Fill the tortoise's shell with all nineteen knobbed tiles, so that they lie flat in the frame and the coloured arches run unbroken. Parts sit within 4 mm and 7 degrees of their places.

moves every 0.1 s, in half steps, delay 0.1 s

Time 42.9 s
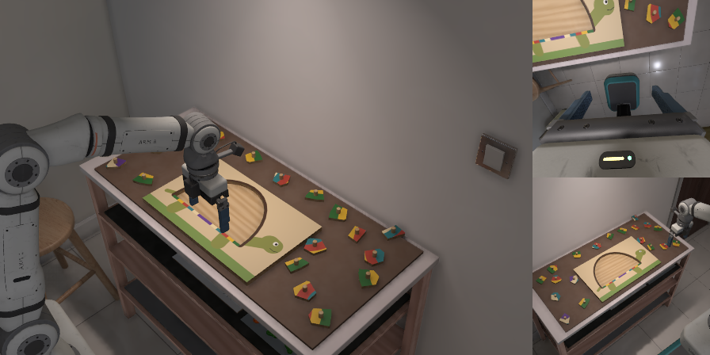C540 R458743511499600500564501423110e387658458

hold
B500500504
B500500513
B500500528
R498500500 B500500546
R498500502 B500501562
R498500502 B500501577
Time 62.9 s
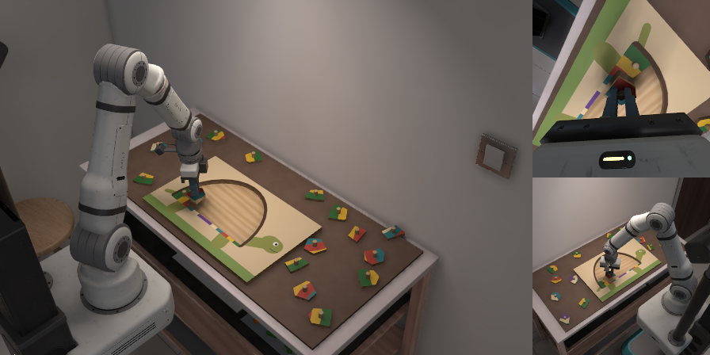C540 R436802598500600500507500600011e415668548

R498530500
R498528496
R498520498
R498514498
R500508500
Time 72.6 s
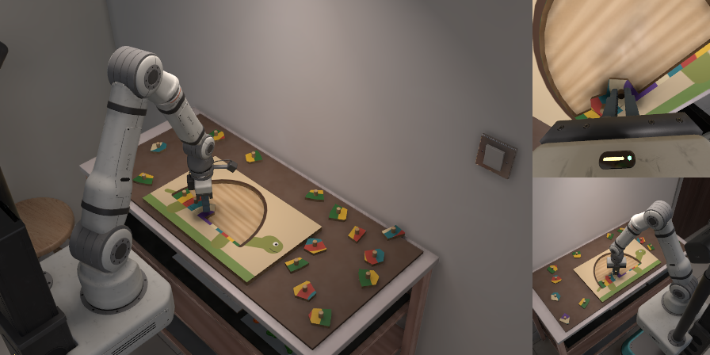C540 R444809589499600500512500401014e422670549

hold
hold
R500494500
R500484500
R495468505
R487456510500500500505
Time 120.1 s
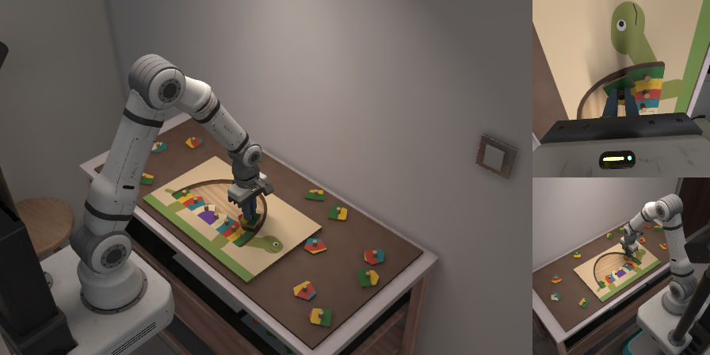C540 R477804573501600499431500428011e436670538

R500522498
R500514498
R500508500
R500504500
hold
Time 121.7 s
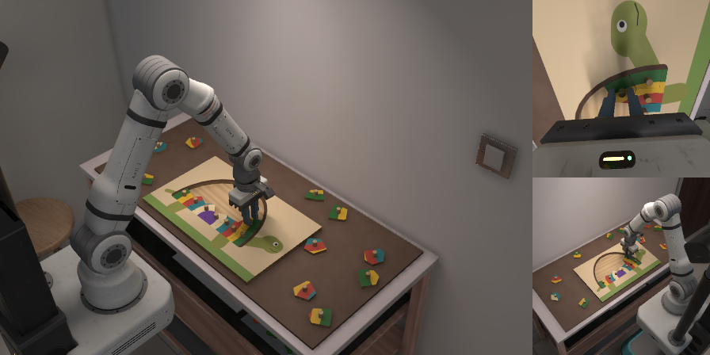C540 R478806573501600499431500427021e437671538

R584482462500476502500
R609494451500470502500
R622498443500468500500
R626500441500466500500
R618500446498468500500
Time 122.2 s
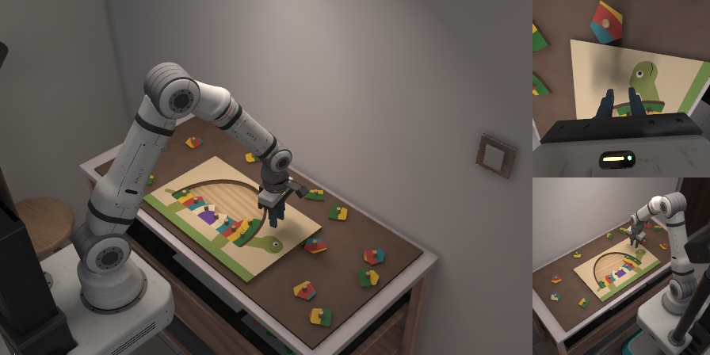C540 R500800563500600500448500415026e445673532

R601502454498472500500
R575504467500480500500
R542506479500488500500
R519506490500494498500
R506504497
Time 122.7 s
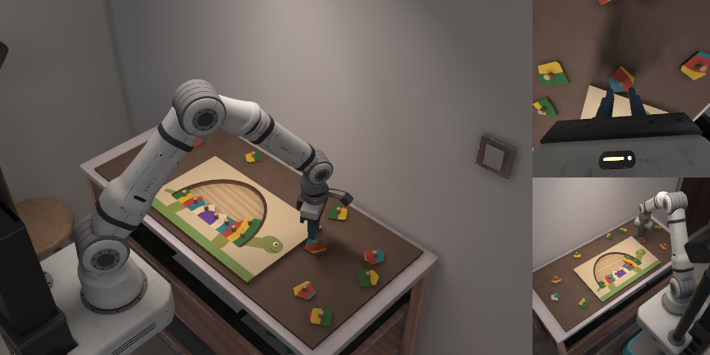C540 R521801554499600500466500406026e458681528

hold
hold
hold
R500510500
R500522500
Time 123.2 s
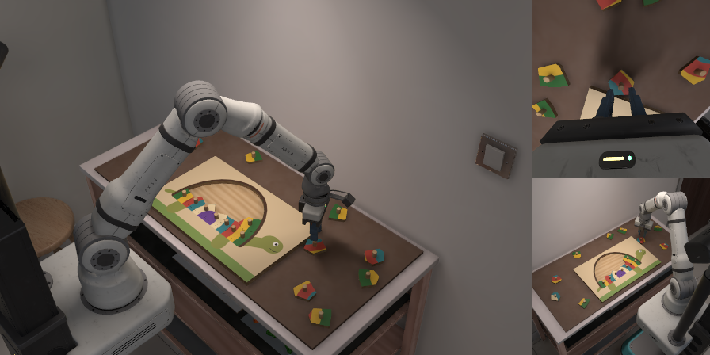C540 R523802553500600500468500405026e458681528

R500536500
R500540502
R500534500
R500524500500500500474
R500512500
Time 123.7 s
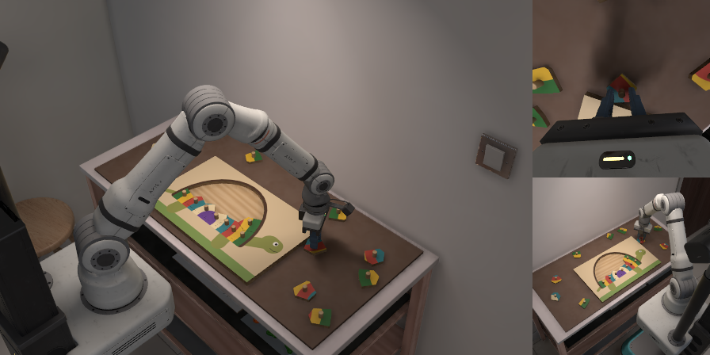C540 R523810553500600500468500405026e462685529

hold
hold
hold
hold
R500498500
R500490498
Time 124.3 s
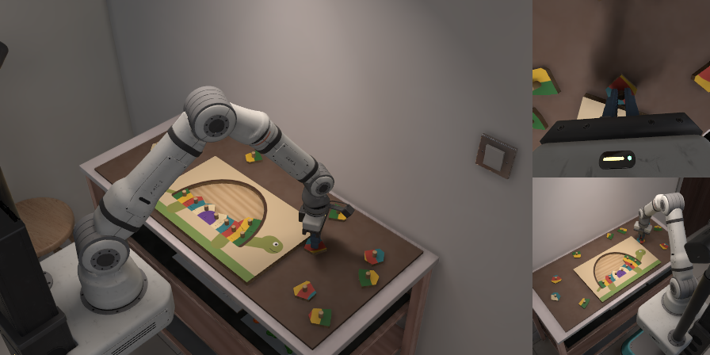C540 R523811553500600500468500405011e463686529

R500480498
R500462500
R498448502
R491450507500494500500
R477468513500484500500
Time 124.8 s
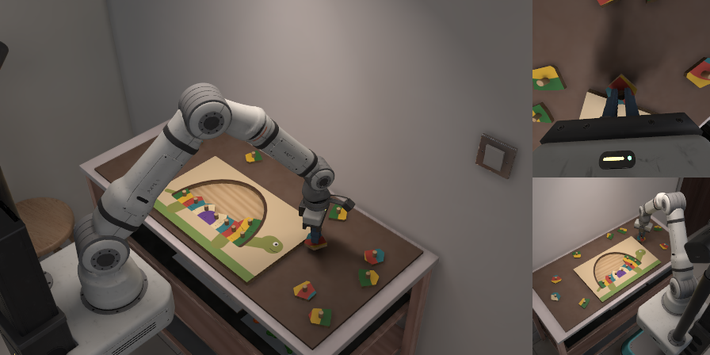C540 R523804553500600500468500405011e460682528

R451486528500466502500
R427494543500448500500
R404498556500434500500
R393498563500428500500
R389500565500424502500
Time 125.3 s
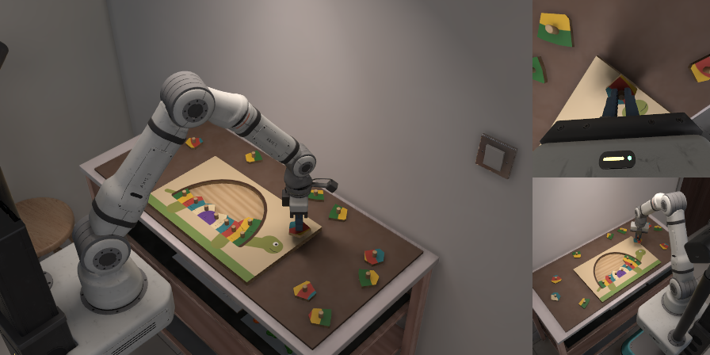C540 R509800561501600500501500400011e450676531

R387500566500422502500
R387500566500422502500
R391498565500426500500
R404500558500434500500
R423502545500446502500
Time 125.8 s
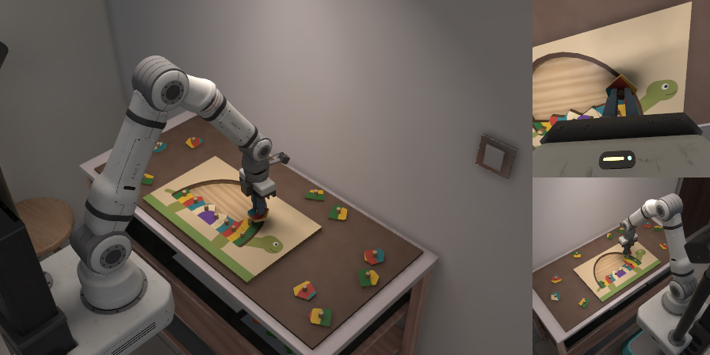C540 R484800576500600500558500418011e436670538

R449504528500466502500
R474506515500482502500
R491504507
R498504502500498500500
hold
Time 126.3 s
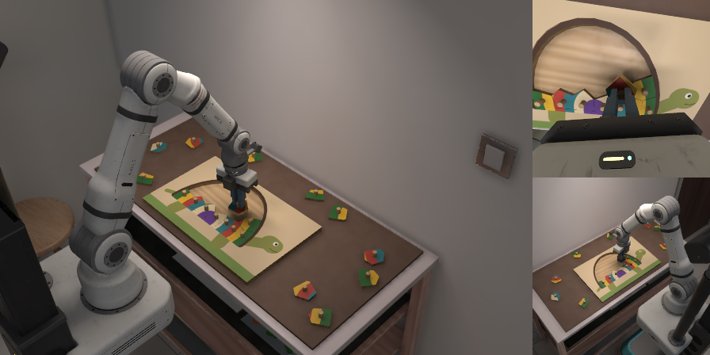C540 R469801584500600500582500443011e431670542

hold
hold
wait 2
R498508502
R498520504
R496528504
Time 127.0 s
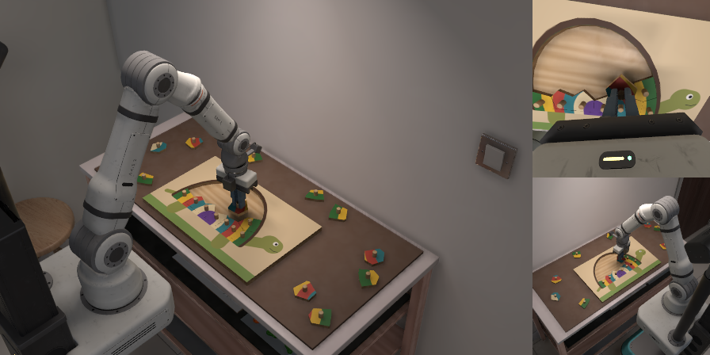C540 R469802584500600500582500443011e431670542

R498530502
R498526498
R500520496
R500512496
R500508498
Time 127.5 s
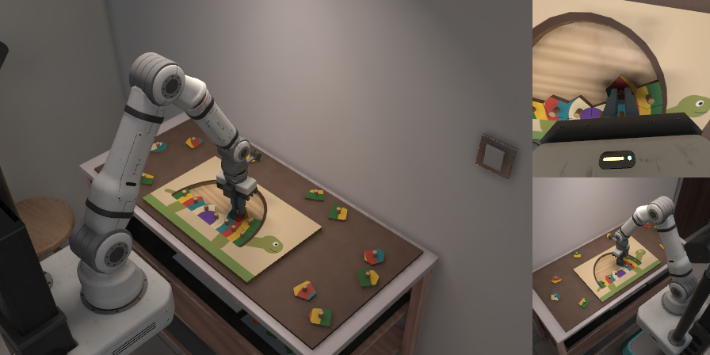C540 R469809584500600500582500443011e434673546

hold
R500502500
hold
hold
R500502500500500500510
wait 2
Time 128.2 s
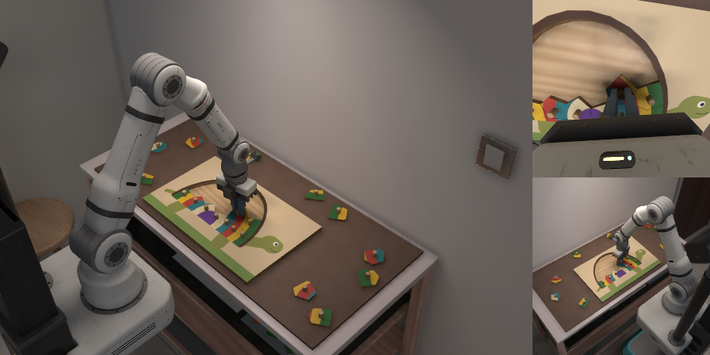C540 R469809584500600500582500443011e434673546

hold
hold
hold
R500494500
R500488500
R496474502
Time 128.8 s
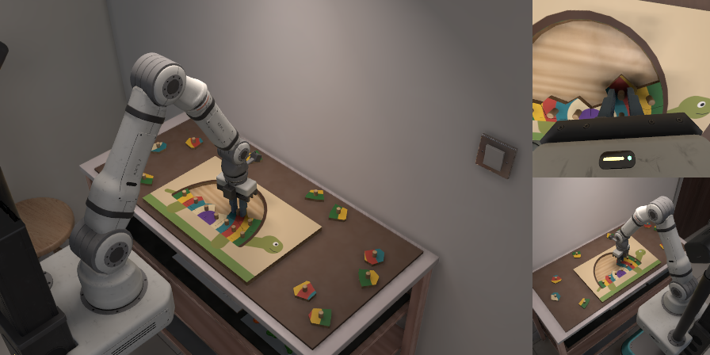C540 R469809584500600500582500443021e434674546

R493460507
R482454522500500500505
R465466542
R445480567
R429494585
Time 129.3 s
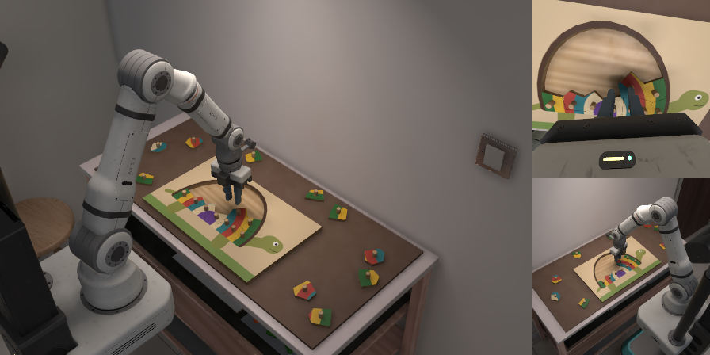C540 R464801590500600500582500443026e429670544

R421498596500502500500
R417500600
R417500602
R417500600
R417500600
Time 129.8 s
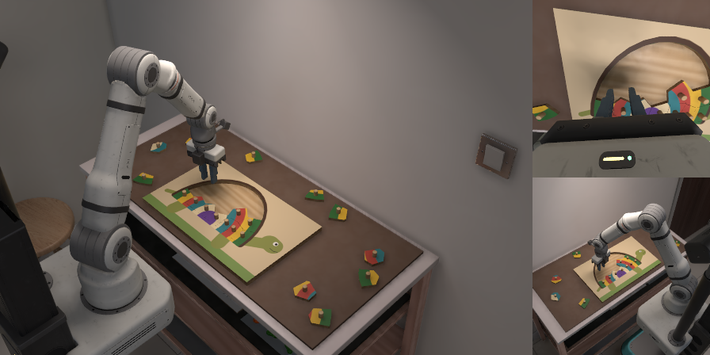C540 R446800612500600499581499442026e420673555

R415500601
R415500601502502502500
R417500602
R417500600
R417502600
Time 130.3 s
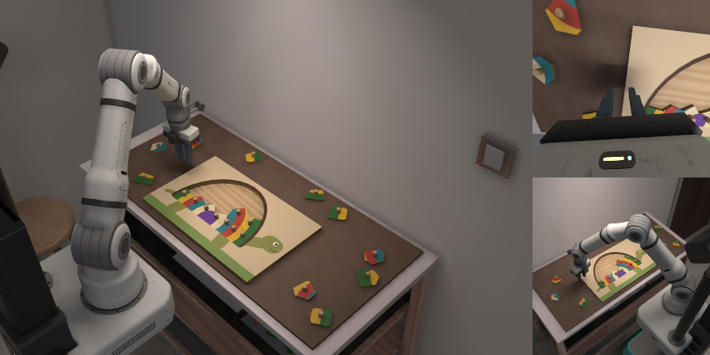C540 R425800637500600500581500441026e410681569

R417500600500502500500
R419500600
R424500591
R435502578
R452504556
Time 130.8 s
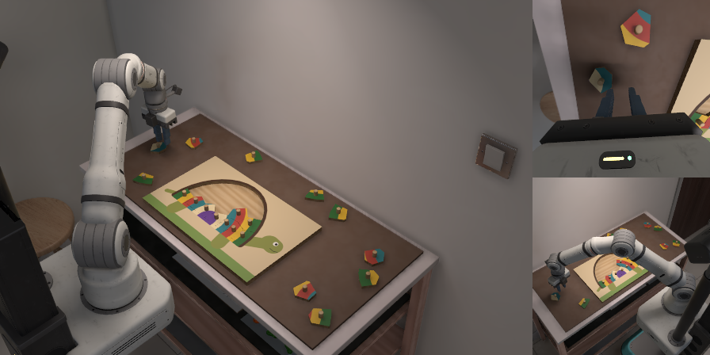C540 R402800664500600499580499441026e400694583

R472506534
R488506516
hold
R500502500
hold
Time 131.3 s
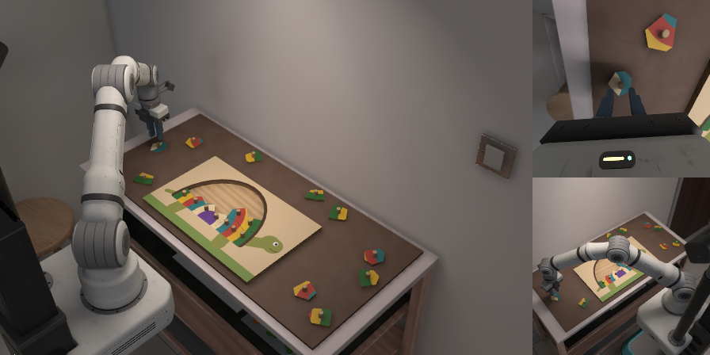C540 R397801670500600499580500441026e397701588

hold
hold
R500510500
R500522502
R500534502
R500536502
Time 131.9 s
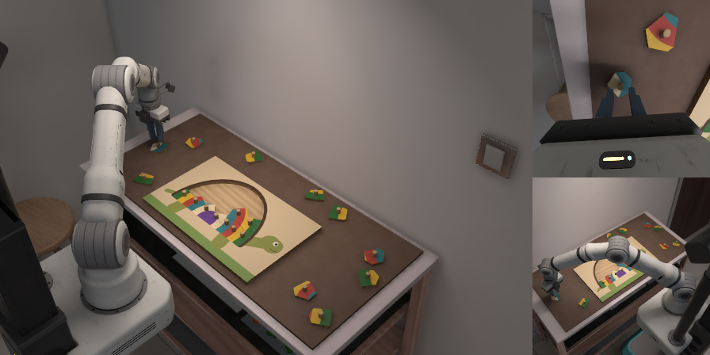C540 R397804670500600499580500441026e397702588

R500532500
R500524500502500500474
R500512500
hold
hold
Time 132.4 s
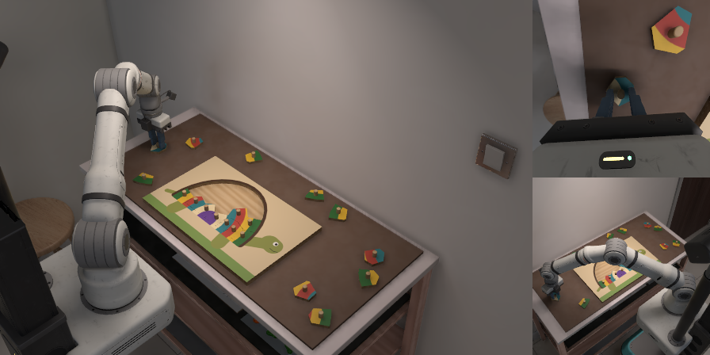C540 R397810670500600500580500441026e397705590

hold
R500500500
R500498500
R500492500
R500480500
R504460496500498500500
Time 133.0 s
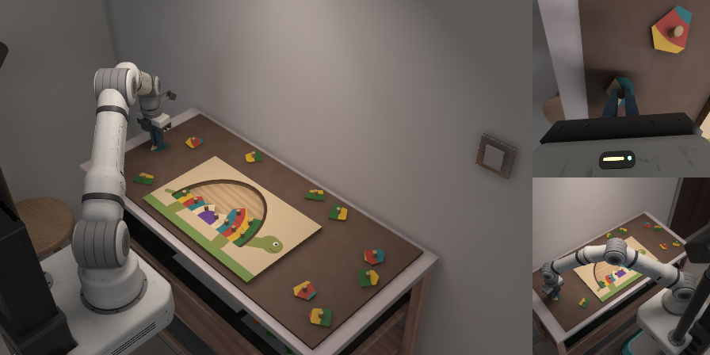C540 R397810670500600500580500441011e397705590

R509446487500494500500
R526452465498484500500
R542468443498474500500
R561486418498464500500
R571494405500456500500
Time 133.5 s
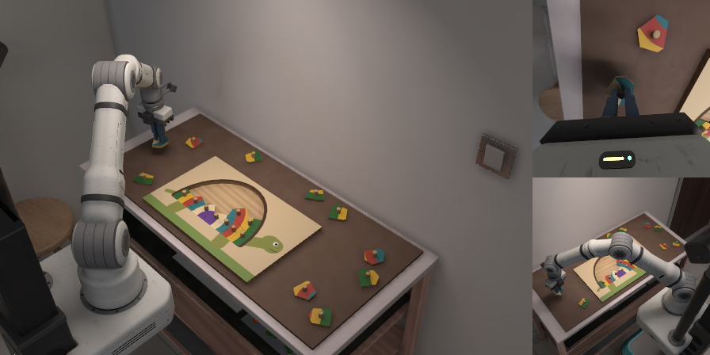C540 R402800664500600500586500449011e399695584

R578498396500452500500
R578498394498450500500
R578498394498450498500
R578498394498450498500
R580500394500450498500
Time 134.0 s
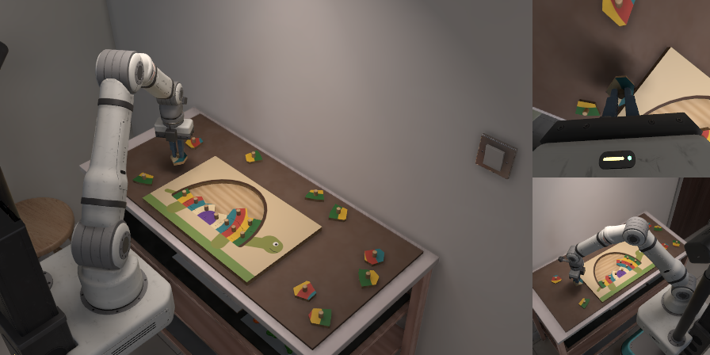C540 R421800639500600500599500487011e408681570

R580500394500450500500
R578500394498450500500
R578498394498450500500
R578498396498450498500
R577498398500452498500
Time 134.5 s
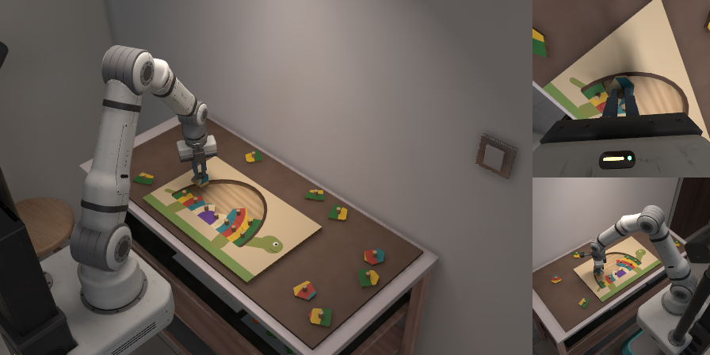C540 R441800612499600500595501530011e417672555

R568500409500458498500
R554502425498466500500
R535504454498478500500
R519506476498488500500
R507506491
